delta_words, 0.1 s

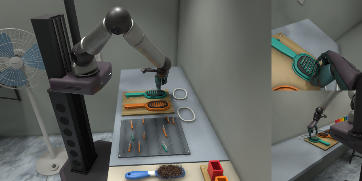R 102 600 1054, 0 100 0, -1 0 100, 37, tips 15 12 124, 15 82 125, 7 44 74, -10 40 66, -21 39 59. Base. Camera 647, -3 49 87, 100 6 0

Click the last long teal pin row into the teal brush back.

R right 1 down 5 away 4 tipaway 0t500500500i500499500m500499500r501500500l500500500 B500500500
